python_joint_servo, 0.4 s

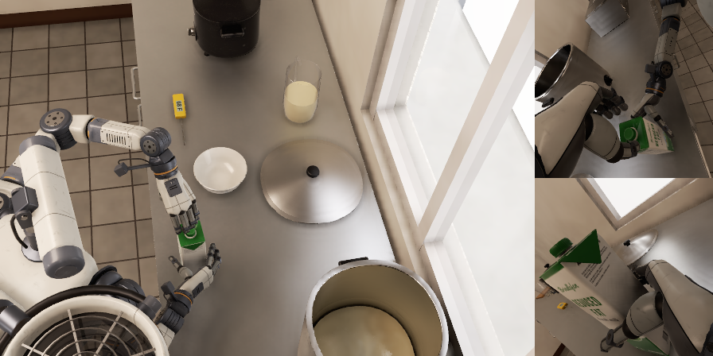R joints -33 16 -11 110 -142 -6 -131, 376 -105 112, 61 75 -25, 78 -62 5, 96, tips 15 -13 123, 21 106 124, 4 106 125, -13 107 121, -28 104 102. L joints 89 19 -80 93 115 -72 -44, 350 -77 304, 0 0 -100, 44 90 0, 52, tips 15 -13 124, 21 -80 125, 4 -81 125, -13 -81 122, -28 -83 109. Torso joints 756. Camera -271 -727 1764, 49 30 -82, 57 -82 4
right.servo_j([-0.568, 0.288, -0.197, 1.927, -2.476, -0.107, -2.283])
right.gripper.move(0.096)
right.move_thumb(0.015, -0.013, 0.123)
right.move_index(0.021, 0.106, 0.124)
right.move_middle(0.004, 0.106, 0.125)
right.move_ring(-0.013, 0.107, 0.121)
right.move_little(-0.028, 0.104, 0.102)
left.servo_j([1.556, 0.323, -1.401, 1.625, 2.003, -1.250, -0.764])
left.gripper.move(0.052)
left.move_thumb(0.015, -0.013, 0.124)
left.move_index(0.021, -0.080, 0.125)
left.move_middle(0.004, -0.081, 0.125)
left.move_ring(-0.013, -0.081, 0.122)
left.move_little(-0.028, -0.083, 0.109)
torso.move(0.756)

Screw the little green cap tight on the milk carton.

right.servo_j([-0.697, 0.435, -0.152, 1.996, -2.430, -0.195, -2.212])
right.move_middle(0.004, 0.107, 0.125)
right.move_ring(-0.013, 0.106, 0.121)
left.servo_j([1.579, 0.343, -1.407, 1.655, 2.027, -1.247, -0.750])
left.move_little(-0.027, -0.083, 0.109)
